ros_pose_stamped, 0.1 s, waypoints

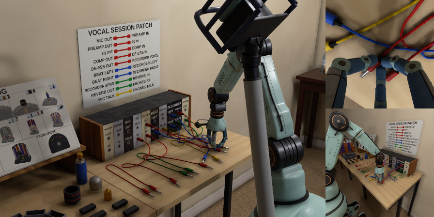R 350 -144 20, 1 0 -100, 43 -91 0, 9, tips 0 -13 144, 6 8 145, -11 9 144. Base. Camera -597 1187 782, 65 -68 -33, -72 -69 0
pose: {position: {x: 0.3504, y: -0.1438, z: 0.0201}, orientation: {x: -0.976, y: -0.218, z: -0.006, w: 0.001}}
gripper: {position: 0.0088}
thumb: {thumb_x: 0.0000, thumb_y: -0.0126, thumb_z: 0.1438}
index: {index_x: 0.0057, index_y: 0.0083, index_z: 0.1447}
middle: {middle_x: -0.0114, middle_y: 0.0091, middle_z: 0.1444}
base: {forward: 0.0000, left: 0.0000, turn_left: 0.000}

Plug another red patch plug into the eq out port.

pose: {position: {x: 0.3495, y: -0.1442, z: 0.0136}, orientation: {x: -0.976, y: -0.219, z: -0.001, w: -0.001}}
gripper: {position: 0.0093}
thumb: {thumb_x: 0.0000, thumb_y: -0.0128, thumb_z: 0.1442}
index: {index_x: 0.0066, index_y: 0.0078, index_z: 0.1444}
middle: {middle_x: -0.0113, middle_y: 0.0095, middle_z: 0.1443}
base: {forward: -0.0001, left: 0.0002, turn_left: 0.000}
